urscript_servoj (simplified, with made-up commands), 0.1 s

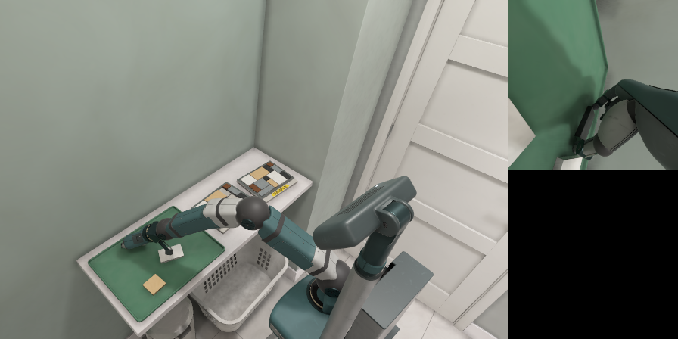R joints -33 49 81 -3 -55, 693 393 17, 63 -18 -75, 27 96 0, 43, tips 15 7 124, 15 87 126, 7 43 74. Torso joints 594. Base. Camera -173 604 1109, 55 -52 -65, -64 -76 7
servoj([-0.5814, 0.8567, 1.4084, -0.0509, -0.9662])
rq_move(142)
set_thumb([0.015, 0.007, 0.124])
set_index([0.015, 0.087, 0.126])
set_middle([0.007, 0.043, 0.074])
set_torso([0.594])
set_base([0.000, 0.000, 0.0000])

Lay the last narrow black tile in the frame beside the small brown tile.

rq_move(167)
set_thumb([0.015, 0.014, 0.125])
set_index([0.015, 0.081, 0.126])
set_middle([0.007, 0.043, 0.072])
set_base([0.000, 0.000, 0.0001])
